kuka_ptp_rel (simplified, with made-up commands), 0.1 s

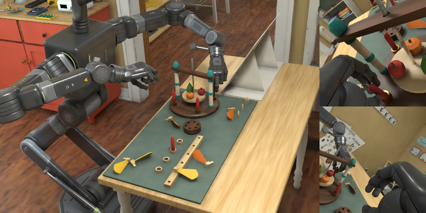R joints 130 74 -110 136 94 -24 17, 399 -113 261, 24 46 -85, 55 66 51, 20, tips 15 29 125, 24 64 125, 6 64 125, -10 40 66, -22 39 59. L joints 100 60 -101 93 123 -47 -46, 523 231 81, 2 -12 -99, -43 89 -12, 10, tips 15 -35 124, 24 -63 126, 6 -57 125, -10 -42 56, -22 -42 51. Torso joints 211. Base. Camera 1084 -1247 955, -42 74 -52, 89 45 -8

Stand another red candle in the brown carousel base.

R: GRIP(20.1)
L: GRIP(21.2)
L: SET_ring({ring_x 0.0, ring_y 2.0, ring_z 2.0})
L: SET_little({little_x -0.5, little_y 1.6, little_z 3.6})
